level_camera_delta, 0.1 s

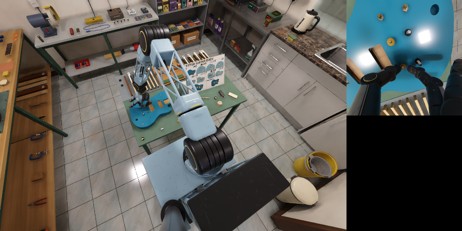R -264 1046 705, -7 100 0, -100 -7 -3, 15, tips 0 -20 175, 30 122 159, 0 18 178, -30 125 157. Camera 1118, 0 87 49, 100 0 0

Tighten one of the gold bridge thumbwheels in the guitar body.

R501501500499444501501t500500500i500502498m500500500r500500500
